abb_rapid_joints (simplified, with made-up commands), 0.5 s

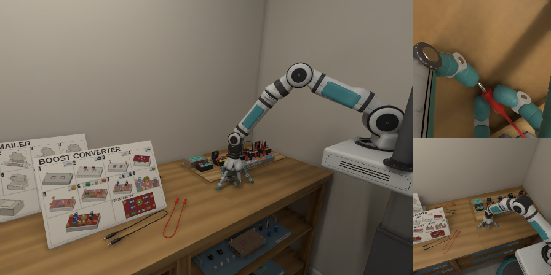R joints -28 58 88 0 33 41, 567 273 2, 0 0 -100, 98 -21 0, 24, tips 0 -19 131, 106 -34 135, 12 16 131, -12 16 131, -104 -34 137. Torso joints 814. Base. Camera -198 1065 570, 75 -59 -28, -61 -79 4
MoveAbsJ [-28.2,58.5,88.4,0.0,33.2,40.6], v10, fine, tool0;
g_MoveTo 23.7;
Set_thumb [0.0,-19.3,130.6];
Set_index [105.6,-34.4,135.5];
Set_middle [12.5,15.8,131.5];
Set_ring [-12.4,15.8,131.5];
Set_little [-103.8,-33.8,137.0];
Set_torso [814.0];
Set_base [0.0,0.0,0.0];

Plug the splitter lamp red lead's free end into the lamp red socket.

MoveAbsJ [-28.4,57.1,91.2,0.2,31.7,40.6], v30, fine, tool0;
g_MoveTo 26.5;
Set_thumb [0.0,-21.3,132.6];
Set_index [113.7,-37.1,128.4];
Set_middle [12.4,17.7,133.4];
Set_ring [-12.4,17.8,133.4];
Set_little [-114.2,-36.9,128.2];
